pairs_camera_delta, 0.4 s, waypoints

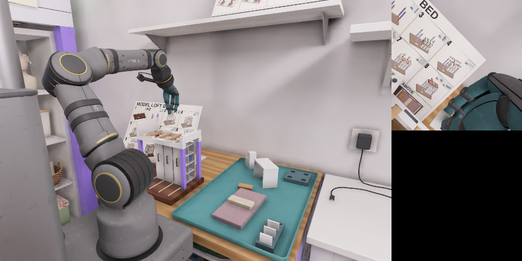R -97 -76 925, -4 97 24, 54 -18 82, 0, tips 13 33 105, 20 46 106, 6 46 106. Base. Camera 438, -2 -97 -26

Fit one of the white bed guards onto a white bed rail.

position x=-22 y=+36 z=+35 rotation rx=+5.7 ry=+0.0 rz=-0.6 grip=-1 thumb thumb_x=+0 thumb_y=+6 thumb_z=-2 index index_x=-1 index_y=-3 index_z=-1 middle middle_x=+0 middle_y=-3 middle_z=-1
